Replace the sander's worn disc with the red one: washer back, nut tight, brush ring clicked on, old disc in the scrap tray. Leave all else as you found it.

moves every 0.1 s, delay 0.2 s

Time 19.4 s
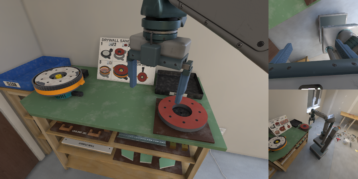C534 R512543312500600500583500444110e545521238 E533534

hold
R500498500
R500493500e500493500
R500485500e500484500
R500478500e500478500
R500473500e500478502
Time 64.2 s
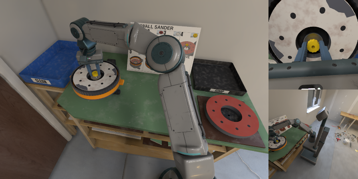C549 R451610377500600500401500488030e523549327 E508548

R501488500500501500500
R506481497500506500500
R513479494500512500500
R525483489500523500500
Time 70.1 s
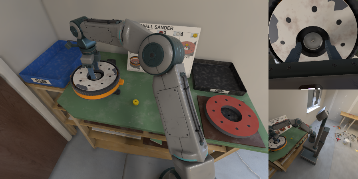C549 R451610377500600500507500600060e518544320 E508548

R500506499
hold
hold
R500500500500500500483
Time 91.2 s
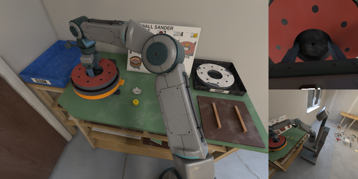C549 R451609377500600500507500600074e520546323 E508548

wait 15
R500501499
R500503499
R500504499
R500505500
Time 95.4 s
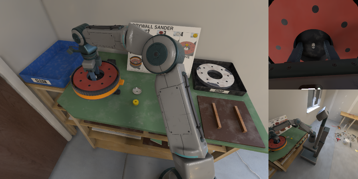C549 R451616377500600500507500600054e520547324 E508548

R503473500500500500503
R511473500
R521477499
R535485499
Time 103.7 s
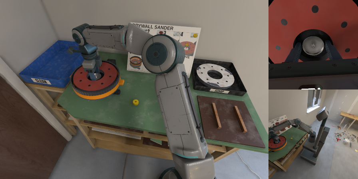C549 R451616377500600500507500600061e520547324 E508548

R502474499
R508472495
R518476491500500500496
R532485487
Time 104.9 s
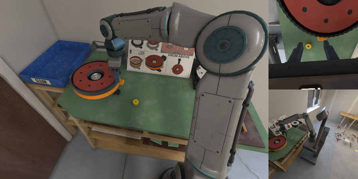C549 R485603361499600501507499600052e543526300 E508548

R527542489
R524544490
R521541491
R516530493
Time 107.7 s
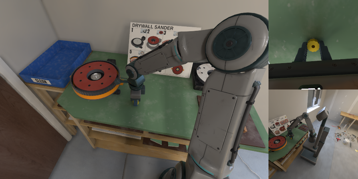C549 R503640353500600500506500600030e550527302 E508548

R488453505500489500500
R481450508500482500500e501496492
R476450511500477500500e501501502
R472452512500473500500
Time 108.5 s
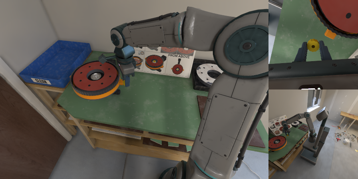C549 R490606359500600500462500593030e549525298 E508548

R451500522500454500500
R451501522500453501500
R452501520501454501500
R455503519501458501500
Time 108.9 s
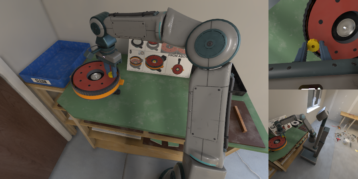C549 R471602368501600499416501554030e542536316 E508548

R464509515501467500500
R476513511501477500500
R488513505501487501500
R496511502
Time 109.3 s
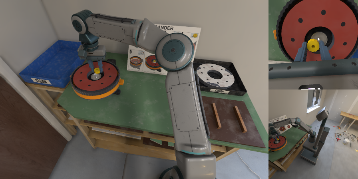C549 R454604376500600500400500499030e528550328 E508548

R500506500
hold
hold
R500500500
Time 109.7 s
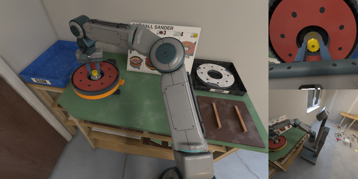C549 R451608377500600500401500487030e525553330 E508548

R500502499
R500505499
R500506499
R500506500e501505505
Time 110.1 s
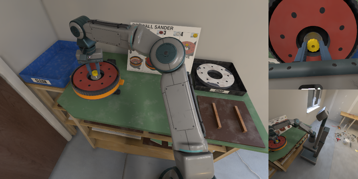C549 R451609377500600500401500487030e526553330 E508548

R500506500e501505504
R501506500
hold
hold
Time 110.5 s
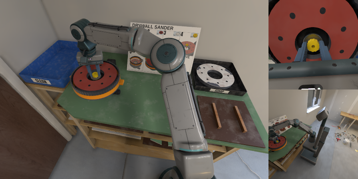C549 R451612377500600500401500487030e526554331 E508548

R500501500499525500500
R500501500499550500500
R500501500500563500500
R500501500500563500500
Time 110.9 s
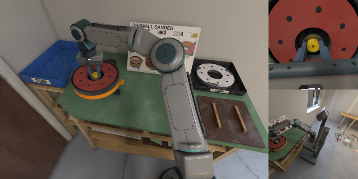C549 R451612377500600500400500509030e526554331 E508548

R500501500499563500500e494491492
R501501500499564500500
R501501499499564500500
R501501499499564499500
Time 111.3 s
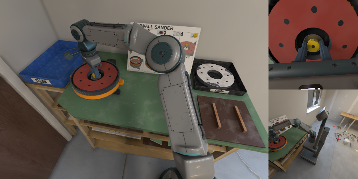C549 R450612377500600500445500583030e523549327 E508548

R501501499499563499500
R501501499499563500500e492495492
R501501499499563500500
R501501499499564500500
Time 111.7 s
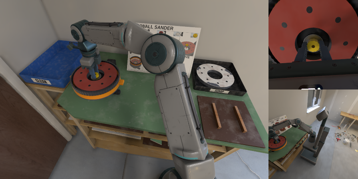C549 R451612377500600501531499595030e519545322 E508548

R501501498499564500500
R501501498498563500500
R501501498498563500500
R501501498499564500500e492496493
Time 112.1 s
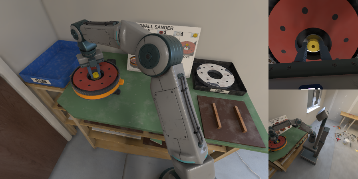C549 R451612377500600501594500534030e516542318 E508548

R501501498499564500500
R500501498499563500500
R500501498499563500500
R500501499499563500500
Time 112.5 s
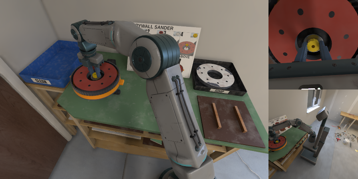C549 R451612377500600500585500448030e512541315 E508548

R500501499499564500500
R500501499499564500500
R500501499499563500500
R500501499499559500500e493499494
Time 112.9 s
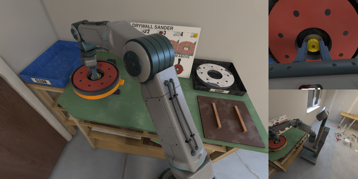C549 R451612377500600500512500401030e508540311 E508548

R500501499499539500500
hold
hold
hold
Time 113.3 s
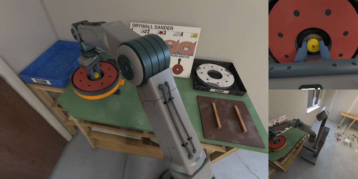C549 R451612377500600500448500415030e504539308 E508548

R500501499500500500510
hold
hold
hold
R500500501499486500500
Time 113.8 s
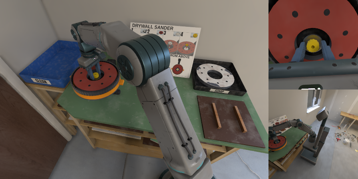C549 R451612377500600501447501415040e504539308 E508548

R500500500500462500500
R501500500500444500500
R501499500500438500500
R500500500500437500500
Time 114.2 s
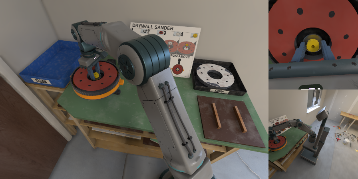C549 R451612377500600500468500405040e505539309 E508548

R500501500500436500500
R500500499500436501500e512503511
R500499500500437501500
R501500500500437500500
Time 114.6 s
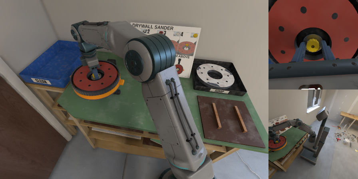C549 R451612377500600500553500415040e509540312 E508548

R500500500500436500500
R500500500500436500500
R500500501500437500500
R500500499500437500500e511506511
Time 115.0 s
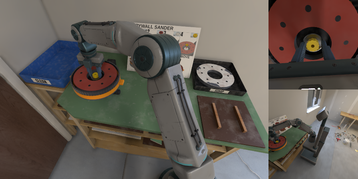C549 R451612377500600500599500489040e513541316 E508548

R500500500500437500500
R501500500500437500500
R500500500501436501500
R500500499500436501500
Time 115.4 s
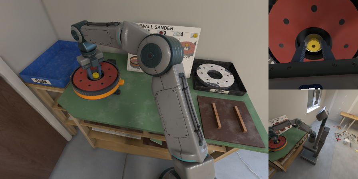C549 R451613377500600500570500571040e517544320 E508548

R500500500500437500500e509510512
R500500500501437500500
R500500500501437500500
R501499500500437500500
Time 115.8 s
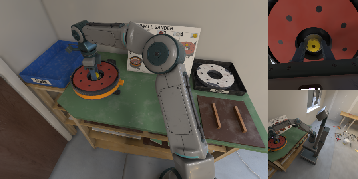C549 R451613377500600500488500599040e521547324 E508548

R500500500500436500500
R500501500500436500500e508513512
R500500500501437500500
R500500501500450500480
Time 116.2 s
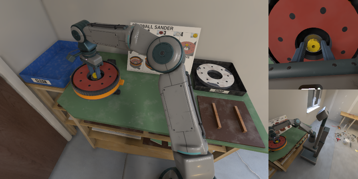C549 R451613377500600500415500553040e524551328 E508548

R500500500500474500500
hold
hold
R500500499500513500500
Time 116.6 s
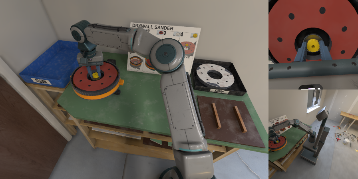C549 R451613377500600500401500488030e526555332 E508548

R500500499500537500500
R500500499500556500500
R500500499500563500500e495491491
R501500499500564500500
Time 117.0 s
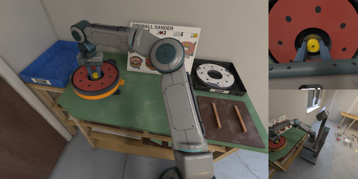C549 R451613377500600500400500509030e525553330 E508548

R501500499499564500500
R501500499499564500500
R501500499500564500500
R501500499500565500500
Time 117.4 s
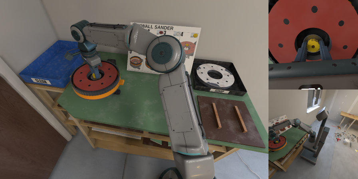C549 R451612377500600500444500583030e523549326 E508548

R501500499499565500500e492493491
R501500499499564500500
R501500499499564499500
R501500499499564500500
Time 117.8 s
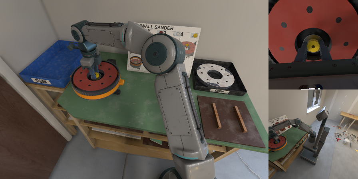C549 R451612377500600500531500595030e519545322 E508548

R501500499499564500500
R501500499499564500500
R501500499499564500500e492497493
R501500499499564500500
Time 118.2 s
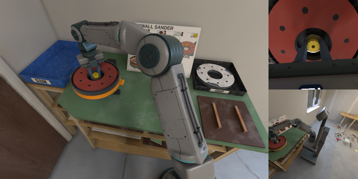C549 R451612377500600501594500535030e515542318 E508548

R501500499499564500500
R501500499499564500500
R500500499500564500500
R500500499500564500500
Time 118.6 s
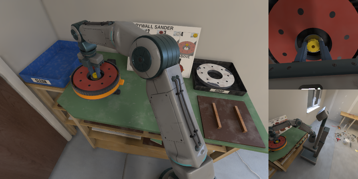C549 R451612377500600500586500449030e512541314 E508548

R500500499500564500500
R500500499499564500500
R501500499499564500500e492499494
R501500499500550500500
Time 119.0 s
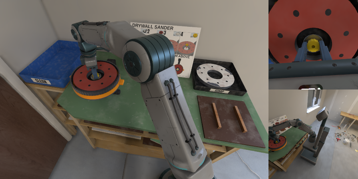C549 R451612377500600500513500401030e507540310 E508548

R501500500500526500500
hold
hold
hold
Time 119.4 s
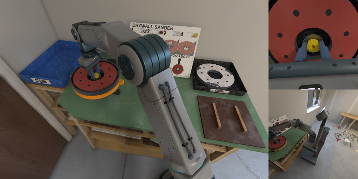C549 R451612377500600501448500415030e505539308 E508548

R500500500499500500510
hold
hold
hold
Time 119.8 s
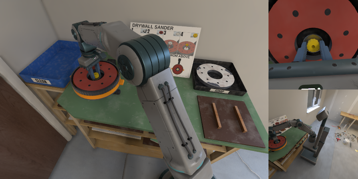C549 R451612377500600500447500415040e504539308 E508548

R501500499500487500500
R501500500501463500500
R500500500501444500500
R500500500500437500500
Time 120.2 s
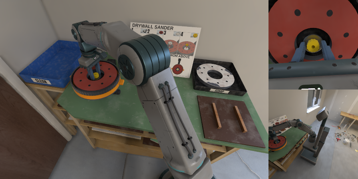C549 R451612377500600500458500409040e505539309 E508548

R500500500500437500500
R500500500500437500500
R500499499500436500500e512503511
R500499500500436500500
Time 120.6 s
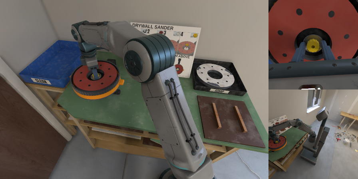C549 R451612377500600500543500410040e508540311 E508548

R501499500500437500500
R500500500500437500500
R500501500500437500500
R500500500500436501500
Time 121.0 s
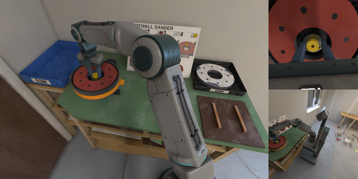C549 R451612377500600500598500478040e512541315 E508548

R500499499500436500500
R500500499500437500500
R500500500500437500500e511508512
R500500500500437500500
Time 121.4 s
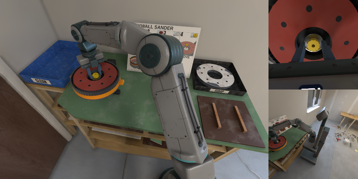C549 R451612377500600500578500563040e516543319 E508548

R501500500500437500500
R500500500500436500500
R500500500500436501500
R500500500501437501500e509509511
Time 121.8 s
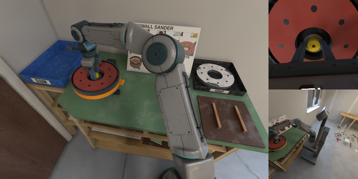C549 R451613377500600500500500600040e520546323 E508548

R500500500501437500500
R500500500501436500500
R500500500500436500500
R500500500500437500500e507513512
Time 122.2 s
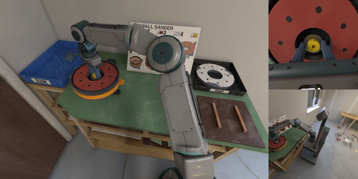C549 R451612377500600500421500562040e524550327 E508548

R500499500500451500480
R500500500500474500500
hold
hold
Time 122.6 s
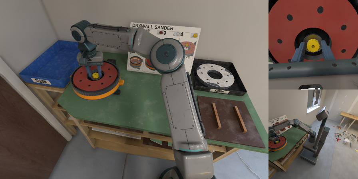C549 R451613377500600500401500490031e526554331 E508548

R500500499500514500500
R500500499500537500500
R500500499500556500500
R500500499500563500500e494490491
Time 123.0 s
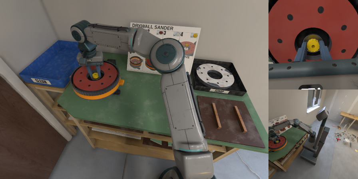C549 R451613377500600500400500500030e526554331 E508548

R501500499500564500500
R501500499499564500500
R501500499499564500500
R501500499499564500500
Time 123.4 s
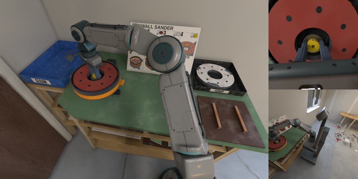C549 R451613377500600500436500577030e524550327 E508548

R501500499499564499500
R501500499499564499500e492494491
R501500499499564500500
R501500499499564500500
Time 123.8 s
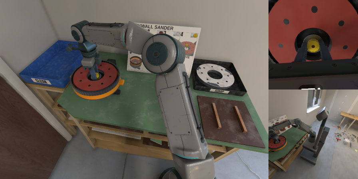C549 R451613377500600501520499598030e520546323 E508548

R501500499499564500500
R501500499499564500500
R501500499499564500500
R501500499499565500500
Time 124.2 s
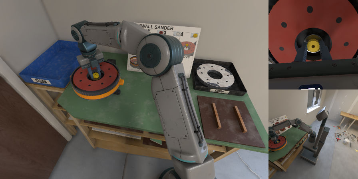C549 R451613377500600501589500546030e516543319 E508548

R500500499499565500500e492497493
R500500499499564500500
R500500499499564501500
R500500499499564500500
